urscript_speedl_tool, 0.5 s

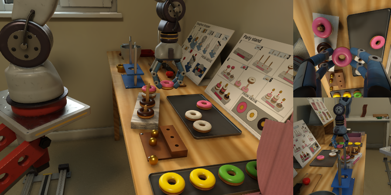R 80 288 772, 1 100 0, 100 -1 8, 40, tips 19 -28 146, 18 28 146, -18 28 146, -18 -28 146. Base. Camera 402, 1 41 91, 100 -2 0

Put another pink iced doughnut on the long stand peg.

speedl(in_tool([-0.008, -0.125, -0.041, 0.01, 0.00, 0.27]), a=5)
rq_move(205)
set_thumb([0.000, 0.000, 0.000])
set_index([0.000, 0.000, 0.000])
set_middle([0.000, 0.000, 0.000])
set_ring([0.000, -0.002, 0.002])
set_base([0.000, 0.000, 0.000])
